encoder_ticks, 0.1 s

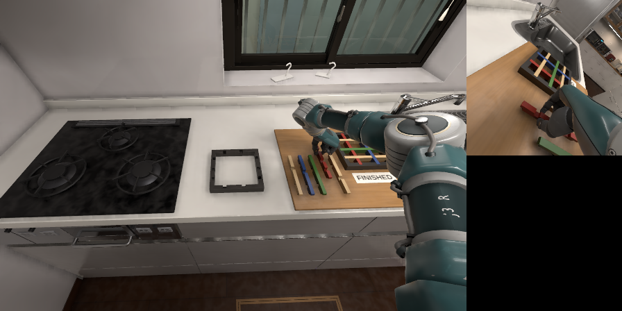R joints 89 32 -119 54 72 -82 120, 659 -361 35, 0 0 -100, -1 -100 0, 2, tips 14 35 124, 16 60 125, 7 44 64, -10 42 58, -22 41 52. Torso joints 726. Base. Head -2 47. Camera 134 -7 597, 68 -2 -74, -3 -100 0
3055,2411,695,2665,2867,1120,3411,2,14,35,124,16,60,125,7,44,64,-10,42,58,-22,41,52,726,0,0,2048,2027,2585

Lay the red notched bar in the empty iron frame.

3056,2411,696,2664,2867,1119,3410,5,15,33,124,16,61,125,7,44,64,-11,42,58,-21,41,53,726,0,0,2048,2029,2585
